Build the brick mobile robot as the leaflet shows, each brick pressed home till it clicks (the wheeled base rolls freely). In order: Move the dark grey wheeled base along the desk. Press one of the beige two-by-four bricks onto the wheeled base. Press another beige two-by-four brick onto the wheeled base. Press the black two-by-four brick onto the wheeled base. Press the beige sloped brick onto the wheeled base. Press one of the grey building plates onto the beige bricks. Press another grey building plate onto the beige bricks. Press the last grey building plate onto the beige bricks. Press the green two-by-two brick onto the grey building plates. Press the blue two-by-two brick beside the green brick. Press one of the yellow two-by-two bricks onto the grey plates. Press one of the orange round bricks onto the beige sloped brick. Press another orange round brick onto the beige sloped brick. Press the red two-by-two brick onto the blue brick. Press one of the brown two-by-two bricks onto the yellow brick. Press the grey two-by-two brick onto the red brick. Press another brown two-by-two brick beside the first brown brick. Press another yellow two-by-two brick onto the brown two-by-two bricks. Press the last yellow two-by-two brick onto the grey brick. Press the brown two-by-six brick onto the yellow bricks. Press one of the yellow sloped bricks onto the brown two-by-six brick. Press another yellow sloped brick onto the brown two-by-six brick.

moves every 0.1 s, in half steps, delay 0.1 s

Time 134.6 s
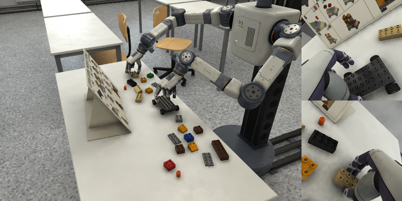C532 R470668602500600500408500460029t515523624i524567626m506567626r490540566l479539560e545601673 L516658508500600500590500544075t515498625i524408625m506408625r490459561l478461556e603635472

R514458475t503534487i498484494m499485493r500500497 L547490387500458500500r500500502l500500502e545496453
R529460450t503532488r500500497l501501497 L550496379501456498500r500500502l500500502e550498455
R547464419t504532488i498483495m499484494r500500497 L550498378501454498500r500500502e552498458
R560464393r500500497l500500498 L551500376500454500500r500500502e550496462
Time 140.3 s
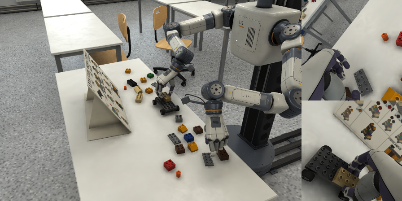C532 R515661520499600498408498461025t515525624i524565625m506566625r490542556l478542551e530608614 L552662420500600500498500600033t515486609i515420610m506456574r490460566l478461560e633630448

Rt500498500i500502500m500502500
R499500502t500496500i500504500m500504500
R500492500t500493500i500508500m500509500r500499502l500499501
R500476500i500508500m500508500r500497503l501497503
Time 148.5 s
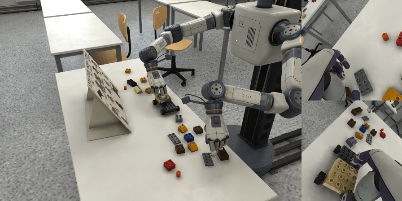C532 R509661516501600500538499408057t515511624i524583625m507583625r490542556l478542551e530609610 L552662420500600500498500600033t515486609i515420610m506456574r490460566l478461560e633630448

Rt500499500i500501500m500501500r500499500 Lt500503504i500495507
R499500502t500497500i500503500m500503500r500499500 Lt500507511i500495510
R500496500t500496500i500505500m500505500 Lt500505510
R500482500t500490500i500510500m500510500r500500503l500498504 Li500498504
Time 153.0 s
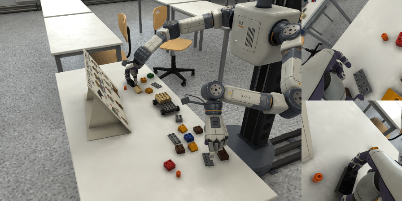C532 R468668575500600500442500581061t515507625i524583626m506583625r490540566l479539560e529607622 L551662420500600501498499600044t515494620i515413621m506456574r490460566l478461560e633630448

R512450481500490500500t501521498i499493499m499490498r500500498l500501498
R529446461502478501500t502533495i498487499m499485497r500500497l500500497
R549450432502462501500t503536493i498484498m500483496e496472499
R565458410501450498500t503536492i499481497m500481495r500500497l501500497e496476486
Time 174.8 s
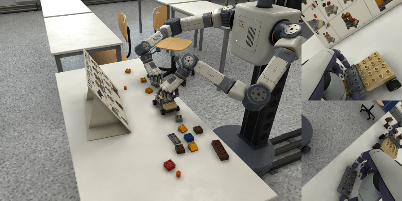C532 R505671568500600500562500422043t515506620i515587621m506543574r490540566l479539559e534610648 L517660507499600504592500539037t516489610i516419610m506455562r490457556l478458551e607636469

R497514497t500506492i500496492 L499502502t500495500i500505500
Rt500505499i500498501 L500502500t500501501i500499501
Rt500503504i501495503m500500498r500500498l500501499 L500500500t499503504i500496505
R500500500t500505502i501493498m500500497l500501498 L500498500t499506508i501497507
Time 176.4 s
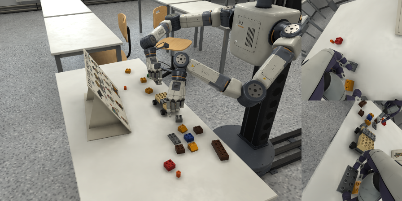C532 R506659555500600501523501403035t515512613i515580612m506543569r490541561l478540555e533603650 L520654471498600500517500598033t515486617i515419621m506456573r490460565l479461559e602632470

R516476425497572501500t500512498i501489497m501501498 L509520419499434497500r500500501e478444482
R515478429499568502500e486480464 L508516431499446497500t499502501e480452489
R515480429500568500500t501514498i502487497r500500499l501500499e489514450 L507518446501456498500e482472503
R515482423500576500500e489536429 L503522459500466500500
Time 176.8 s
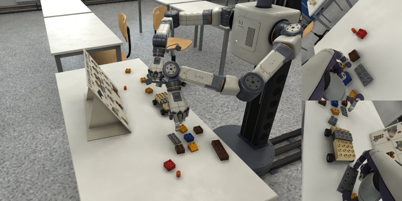C532 R509654540500600501473501404035t515512613i515580612m507544567r490541560l478541554e531597645 L522658455500600500473500596043t515493620i515413621m506456574r490460566l479461559e597623469

R514482418500582500500t501516497i502486496m500500499r500501498l501500499 L502520473500476500500t500501500
R516484417499582502500t501511493i502490493m500500498l500501499 L502514486
R514488425499576502500t500493497i500503499m500500501r500500501l500500501
R510494449499552502500t500489497i500496500m499499508r500498508l500498506
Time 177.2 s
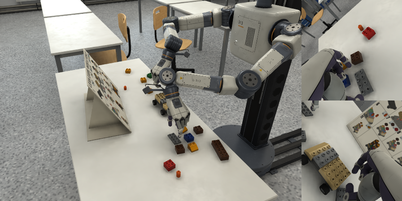C532 R512651524501600500425500433010t516529608i518564606m507544566r490542558l478541553e528602627 L522662450500600500459500591044t515494620i515413621m506456574r490460566l479461559e594621471

R503500478t501499499i500497502 L499500502
Rt501502499i501496500
Ri500495500
Rt500504500i500495500
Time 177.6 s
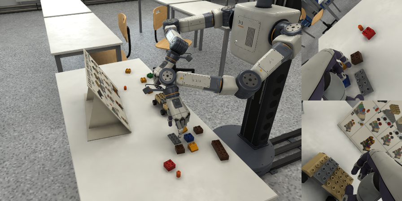C532 R512650519500600499416500446014t517524606i518563608m506543573r490540566l478539559e528602616 L522662450500600500459500591044t515494620i515413621m506456574r490460566l479461559e595621471

hold
R500500500t500505500i500495500
Rt501505500i501495500
Rt501505500i501495500
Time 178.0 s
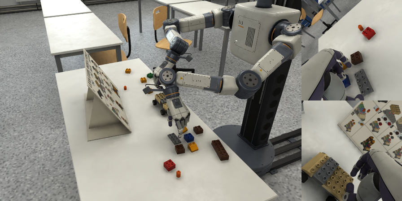C532 R512650519500600500416500446006t517529607i518557608m506543573r490540566l478539559e528603616 L522662450500600500459500591044t515494620i515413621m506456574r490460566l479461559e595621471

Rt500505500i501495500
Rt500505500
Rt500504500
R500498500500498500500t500496500i498512500 Lt500497496i499505492
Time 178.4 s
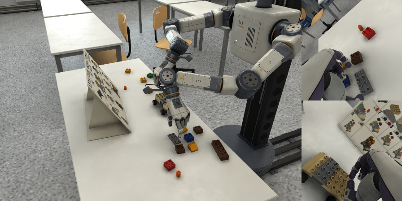C532 R512650519500600500416500446000t518535607i519552608m506543574r490540566l478539559e528602616 L522662450500600500459500591044t515494620i515413621m506456574r490460566l479461559e595621471

R499492504500490500500t499484500i497524500 Lt500495492
R499486510500476500500t497479503i496524502 L501500498t500495492i500504493
R498488518500452500500i497517502 Lt500496494
R498492527500432500500t500497499i500502499 L500500500t500498500i500501500
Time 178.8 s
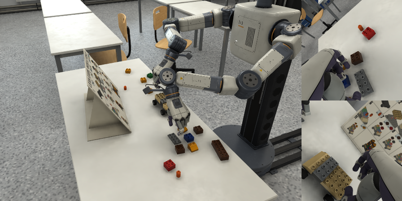C532 R512648520500600500423500436026t516518609i516575610m506543574r490540566l478539559e528602619 L522662450500600500459500591036t515488612i515419613m506456574r490460566l479461559e595621471

R498498531500420500500t499495504i499508508 Lt500501504i500499503
R498504533500414500500t499491511i500507510 Lt500503506i500496506
R496508532498414499500t499491510 Lt500506506i500496506
R496512530499416497500i500503504 Lt500504504i500496505
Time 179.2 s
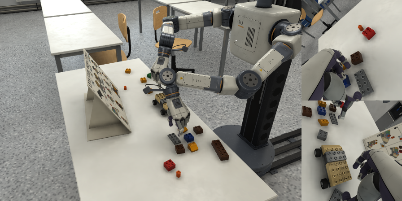C532 R512648527499600501471501404040t515509617i515585619m506543574r490540566l478539559e528601631 L522662450500600500459500591039t515490617i515416618m506456574r490460566l479461559e595621471

R496516530501414498500t499499502
R498518531500414500500t500500501
R499520529498420499500t500499501 Lt500501501
R498524527498428499500t501499500e500514468
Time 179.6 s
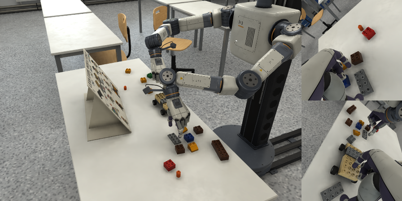C532 R511652533500600500531500405043t515507620i515587621m506543574r490540566l478539559e529605632 L522662450500600500459500591043t515493620i515413621m506456574r490460566l479461559e595621471

R498526518500446500500
R498522512502466501500
R500514506500484500500
R499506502
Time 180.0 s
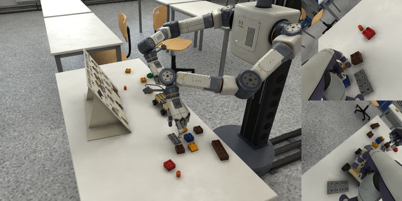C532 R511656537500600500561500421044t515506620i515587621m506543574r490540566l478539559e529608626 L522662450500600500459500591044t515494621i515413621m506456574r490460566l479461559e595621471

hold
R500500500502500501500
hold
hold
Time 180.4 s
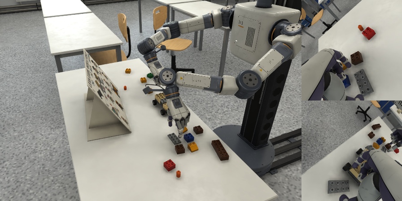C532 R511657537500600500562500422044t515506620i515587621m506543574r490540566l478539559e529608626 L522662450500600500459500591044t515494621i515413621m506456574r490460566l479461559e595621471

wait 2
R502500501
R504498501
R504498501
hold
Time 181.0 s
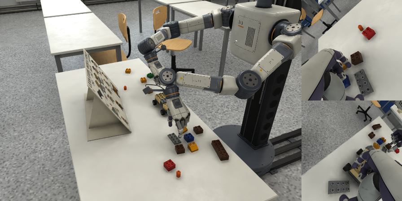C532 R512656537500600500562500422044t515506620i515587621m506543574r490540566l478539559e529608626 L522662450500600500459500591044t515494621i515413621m506456574r490460566l479461559e595621471

hold
R497490501500510500500
R496482501501522498500
R494484500501538498500
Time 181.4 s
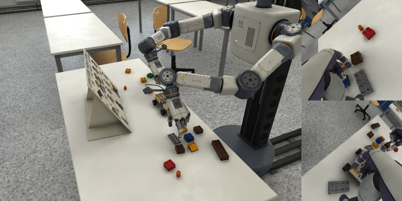C532 R511655537500600500558500419044t515506620i515587621m506543574r490540566l478539559e529608627 L522662450500600500459500591044t515494621i515413621m506456574r490460566l479461559e595621471

R492492499501552496500
R491500501501558496500e502488540
R491504501501560496500
R489506501499560496500
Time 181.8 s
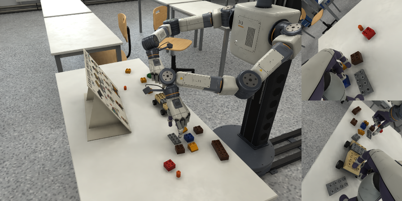C532 R510654537503600501525500403044t515506620i515587621m506543574r490540566l478539559e530606634 L522662450500600500459500591044t515494621i515413621m506456574r490460566l479461559e595621471

R491508501499560496500
R491510501499560496500
R491514501499558496500
R491518501499548496500
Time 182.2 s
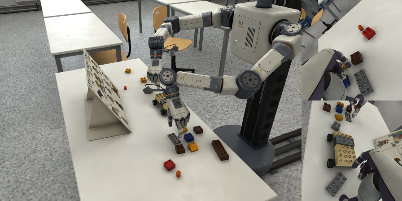C532 R508656537506600499481500402044t515506620i515587621m506543574r490540566l478539559e531605640 L522662450500600500459500591044t515494621i515413621m506456574r490460566l479461559e595621471

R496526501499534497500
R498548499498520499500e504514501
R500568500
R500562500
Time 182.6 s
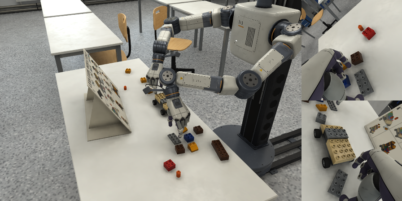C532 R507663537507600496460500408044t515506620i515587621m506543574r490540566l478539559e531606642 L522662450500600500459500591044t515494621i515413621m506456574r490460566l479461559e595621471

R500544500
R498520499
L500500500
R500502500t499500500
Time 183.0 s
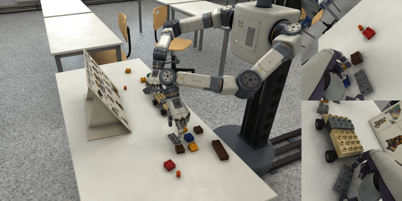C532 R507671537507600496461499408044t515506620i515587621m506543574r490540566l478539559e532610641 L522662450500600500459500591044t515494621i515413621m506456574r490460566l479461559e595621471

Rt498500500
Rt499503497i500496493
R499506502t500506492
R499510502t501505492i500496492
R499508502t501504493i501496493
R500504500t501505494i500500501
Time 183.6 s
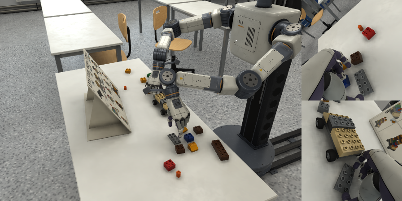C532 R507672537507600496461499408037t515511613i515582614m506543574r490540566l478539559e532611641 L522662450500600500459500591044t515494621i515413621m506456574r490460566l479461559e595621471

Rt500504501i500496501
R500498500t499504502i500493501m500500498r500500498l501501499
R501500503501506498500t499505501i501491497m500500497r500500497l501501498
R501498503501516498500t500507499i501491497l501500497
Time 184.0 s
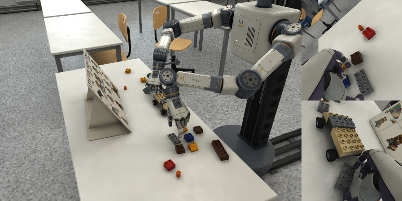C532 R507672537507600496461499408035t515513612i515582613m506543573r490540566l478539559e532611641 L522662450500600500459500591044t515494621i515413621m506456574r490460566l479461559e595621471

R501498503500532500500m500500497r500500497l500500498
R503498503502546501500t501510498i501491498l500501498
R505498504500558500500t500511498m500500498r500501498
R506498502500564500500i501490498m500500498r500501498l500501499e502518488
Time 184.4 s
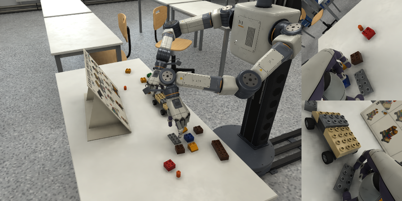C532 R507672538507600495442500419035t515512612i515581612m506543569r490540562l479540556e533612641 L522662450500600500459500591044t515494621i515413621m506456574r490460566l479461559e595621471

R503500503500564500500t500512498i502489498l500500499
R504502501500556500500
R504502501500540500500t501514498i502487497m500501499r500501498l501500499
R502502501500524500500t500511498i501490497r500501499
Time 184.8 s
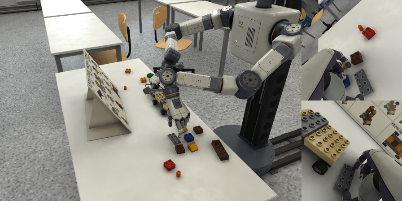C532 R508672539504600492413500451035t515512612i515581612m506543568r490541560l478540555e533617638 L522662450500600500459500591044t515494621i515413621m506456574r490460566l479461559e595621471

Rt500504499i500497499m501500500r500500501l500501500
R500500500502504501500t500499502i500501502m500499501r500499501l499500501
R500498500t500497505i500503506
R501496498t500495508i500504508
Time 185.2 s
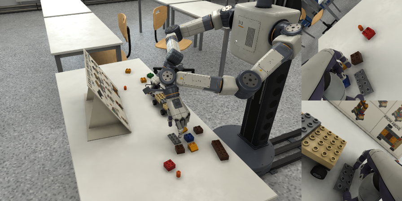C532 R508672539503600492408500461035t515512612i515581612m506544567r490541560l478541554e534618636 L522662450500600500459500591044t515494621i515413621m506456574r490460566l479461559e595621471

R504494495504498501500i500504506
R505496491507500504500
R506498487509500505500m500500501r500500501l501500501
R504500487510500503500t499500500m500500503r500500502
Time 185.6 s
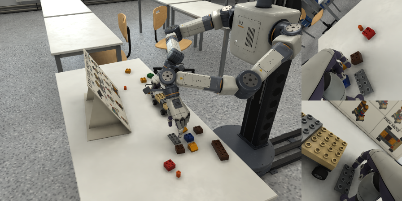C532 R509671538502600495408500461042t515507620i515586621m506543568r490541560l478541555e533617634 L522662450500600500459500591044t515494621i515413621m506456574r490460566l479461559e595621471

R502502492508500502500t500499500m500500504l500500502
Ri500501500m500500504r500500502l500500502
Rt500499500r500500502
Rr500500502
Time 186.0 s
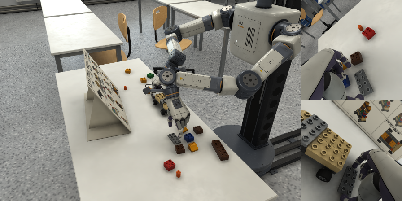C532 R509671537500600500408500461043t515507620i515587621m506543572r490541563l478540557e532617630 L522662450500600500459500591044t515494621i515413621m506456574r490460566l479461559e595621471

Rr500500502l501499501
hold
Rt500498500
R500502500
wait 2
R501508498500498500500t500502498i500496494m500500501r500500501l500499501 L500512500502498501500
R501512498t500505492i500495492 L498524499
R500512500t501506492i500495492l500500501 L498534499
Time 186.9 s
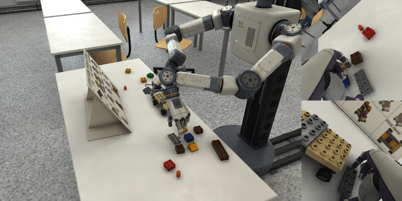C532 R509671536500600500408500461043t514506620i515586619m506543573r490540565l479539559e532617630 L522662450500600500459500591044t515494621i515413621m506456574r490460566l479461559e595621471

Rt501505492i501496492 L496538499
Rt500503502i500496501 L498532499
Rt500503504i500496503m500500499r500500498l500500499 L500524500
R502498501t500505501i501493498m500500498l500500498
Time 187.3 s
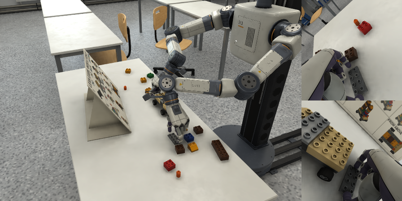C532 R509673536500600500408500461036t515512611i516582611m506543574r490540566l479539560e533618630 L522670450500600501458499591044t515494621i515413621m506456574r490460566l479461559e595624473

R501500503t500505497m500500497r500500497 L500506500
R499496502t501505497l501500498
R500488500t500507497e496486501
R499464497t500509498i500494499m500500499r500501499l500501498 Lt499500500
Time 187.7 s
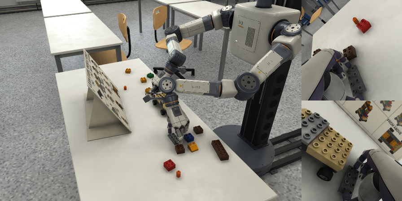C532 R509672537500600500408500461035t515511612i516580610m506543571r490540563l479539557e533618630 L522671450500600500458500591044t515494621i515413621m506456574r490460566l479461559e595624473

R501440492 Lt500500499
R507416466t500509498i501491498m500501498r500501498
R515404435 Lt501500500
R521424410t500511499i501489498m500500498l501500499e492464409
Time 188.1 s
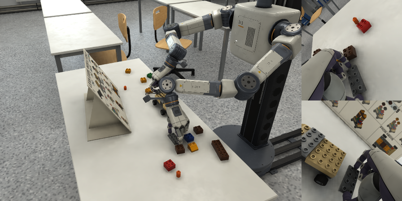C532 R510660534500600500408500461035t515512611i515581610m506543570r490541562l478540556e531612628 L522671450500600500458500591044t515494620i515413621m506456574r490460566l479461559e595624473

R520458406e499472405
R514500431t501512498i502488497m500500498r500500499l500500499e506494428
R508528463t501514498i502488497r500500498l500500499 Li501499500
R502538486
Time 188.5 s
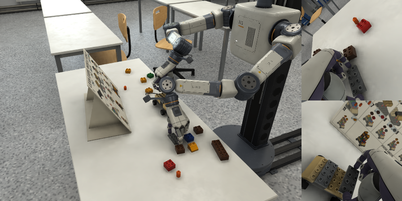C532 R514650516500600500408500461036t515511612i515581610m506544568r490541561l479540555e530607610 L522671450500600500458500591044t515494620i515413621m506456574r490460566l479461559e595624473

R501534496t501515497i502486496l500501499
R500520500 Lt499500500
Rt501517497i502485496m500500499r499501499l500501499
hold
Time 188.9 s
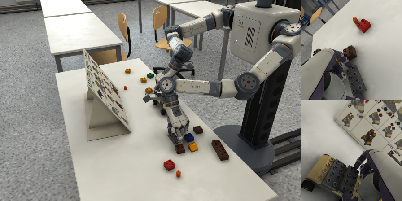C532 R514657515500600500408500461036t516512612i516581610m506544567r490541559l478541553e531610608 L522671450500600500458500591044t515494620i515413621m506456574r490460566l479461559e595624473

Rt501518496i502483495m500501498r500501499l500500499
R498500499498500499500 Li499500500
R499504497496500494500t501520495i502482494r500500499
R499508497494498492500
R498508499t501521495i503481494m501500499r500501498l500501499
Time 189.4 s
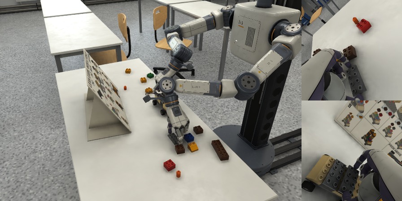C532 R514657514501600498408500461036t516512612i515581610m506545565r490542558l478541552e531611609 L522671450500600500459499591044t515493620i515413621m506456574r490460566l479461559e595624473

R496506499499500497500
R499504497
R499506497
hold
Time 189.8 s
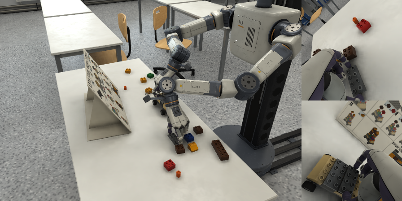C532 R514659514504600497408503460036t516512612i516581610m507545564r490543556l478542551e531612610 L522671450500600500459499591044t515493620i515413621m506456574r490460566l479461559e595624473

hold
hold
R498510499
R500518500 Li501500500
